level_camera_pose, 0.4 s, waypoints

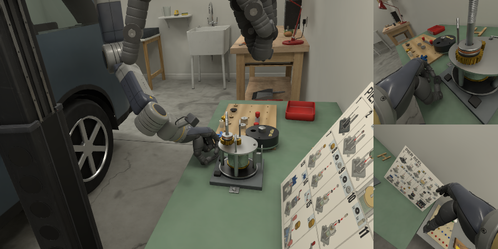R 1 41 257, 0 100 0, 100 0 -8, 96, tips 15 -12 123, 21 106 124, 4 106 125, -13 107 122, -28 104 102. L 45 436 695, 39 91 -12, -58 15 -80, 11, tips 18 -28 106, 18 -64 108, 6 -43 68, -10 -41 61, -21 -40 55. Base. Camera 1288, -3 42 91, 100 8 0
R500510314500600500600500492096t500500500i500500500m500500500r500500500l500500500 L511609424539591488442515420011t500500500i500500500m500500500r500500500l500500500 B500500500

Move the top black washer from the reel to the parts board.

L513601432530594487432512428008t500499499i501503499m500500501
